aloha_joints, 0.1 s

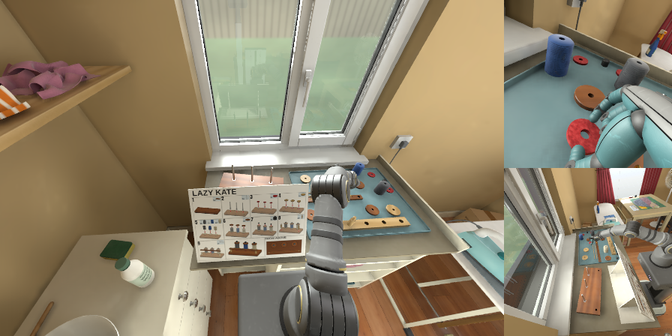R joints 14 63 -31 73 6 11 73, 568 -381 31, 44 0 -90, 0 -100 0, 22, tips 14 16 91, 14 62 91, 5 38 54. Torso joints 588. Base. Camera 22 153 716, 72 -5 -69, -6 -100 0
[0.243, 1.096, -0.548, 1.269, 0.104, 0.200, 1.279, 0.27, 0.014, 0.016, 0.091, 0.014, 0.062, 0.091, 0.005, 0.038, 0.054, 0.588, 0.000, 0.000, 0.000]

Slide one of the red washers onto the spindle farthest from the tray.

[0.207, 0.951, -0.570, 1.319, 0.087, 0.291, 1.248, 0.22, 0.013, 0.017, 0.091, 0.014, 0.059, 0.091, 0.005, 0.037, 0.055, 0.588, 0.000, 0.000, 0.000]
